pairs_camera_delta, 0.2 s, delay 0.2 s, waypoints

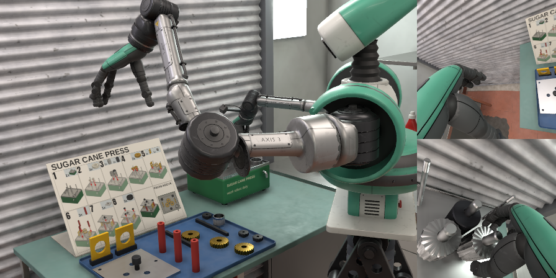R 114 26 1986, 3 97 26, -30 -24 93, 61, tips 15 9 124, 24 85 126, 6 85 126, -10 40 65, -22 39 59. L -186 -85 1145, 4 96 27, 94 5 -32, 96, tips 15 12 123, 21 -106 124, 4 -106 125, -13 -107 122, -28 -104 102. Base. Camera 739, -4 -96 -26

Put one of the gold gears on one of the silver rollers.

R: position x=-3 y=-74 z=-31 rotation rx=+0.6 ry=+0.1 rz=-0.5 grip=+1 thumb thumb_x=+0 thumb_y=-1 thumb_z=+0 middle middle_x=+0 middle_y=+0 middle_z=+0 ring ring_x=+0 ring_y=-1 ring_z=+0 little little_x=+1 little_y=+0 little_z=-1 | L: position x=+0 y=-1 z=-1 rotation rx=-0.1 ry=+0.0 rz=+0.1 | base forward=+0 left=+1 turn_left=+0.0
